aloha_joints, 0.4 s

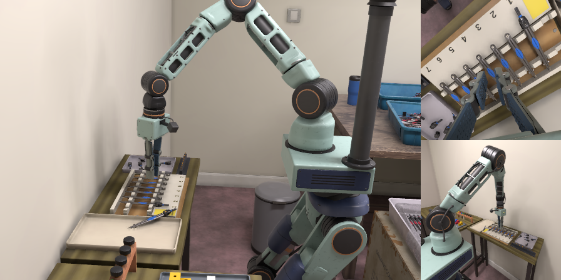R joints 32 41 41 108 -40 43 53, 508 -8 885, 3 -1 -100, 38 92 0, 18. Torso joints 367. Base. Camera 300 1355 1471, 2 -94 -33, -100 -3 4
[0.560, 0.722, 0.709, 1.892, -0.690, 0.758, 0.933, 0.13, 0.367, 0.000, 0.000, 0.000]

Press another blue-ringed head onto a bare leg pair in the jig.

[0.635, 0.767, 0.581, 1.722, -0.618, 0.779, 1.006, 0.13, 0.367, 0.000, 0.000, 0.000]
